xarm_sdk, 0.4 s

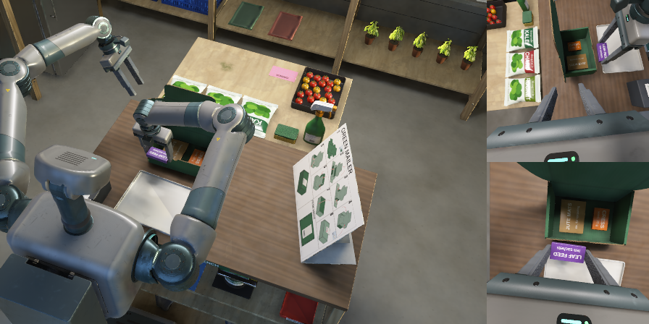R 596 67 113, 17 -1 -99, -5 -100 0, 84. L 761 226 246, 0 -44 -90, -100 -2 1, 55. Base. Camera -430 -503 1529, 61 15 -78, 32 -95 7
right.set_servo_cartesian([595.6, 66.9, 113.4, 179.7, -9.9, -3.0])
right.set_gripper_position(556)
left.set_servo_cartesian([760.6, 225.8, 245.8, 179.5, -26.3, -88.9])
left.set_gripper_position(366)
base.move(0.0, 0.0, 0.0)

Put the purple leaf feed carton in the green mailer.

right.set_servo_cartesian([698.2, 60.8, 115.6, 179.8, -10.3, -0.5])
right.set_gripper_position(542)
left.set_servo_cartesian([760.6, 225.7, 245.6, 179.4, -26.3, -88.9])
